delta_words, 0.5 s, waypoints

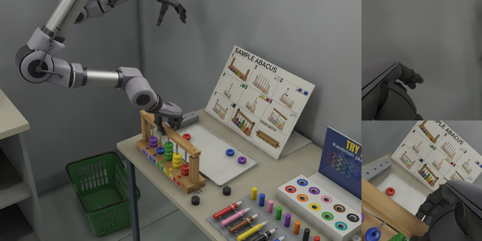R -48 913 1317, 3 100 2, 80 -4 60, 23, tips 15 29 124, 22 66 125, 5 66 125, -12 42 56, -28 40 52. L -45 783 1966, 0 100 0, -93 0 -36, 96, tips 15 12 123, 26 -105 124, 5 -106 125, -16 -106 122, -40 -102 103. Base. Camera 1073, 0 55 83, 100 0 0

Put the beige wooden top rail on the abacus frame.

R down 9 open 1t500499500i500501500m500501500r500499500l500500500 L right 0
